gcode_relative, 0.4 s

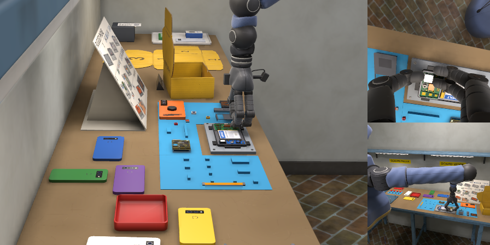R 724 -484 22, 0 1 -100, -39 92 1, 17, tips 0 -21 158, 15 19 160, -15 20 160. Base. Camera 514 1229 622, 20 -92 -33, -97 -22 3

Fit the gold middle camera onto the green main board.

G91 G1 X-0.5 Y-0.3 Z9.3
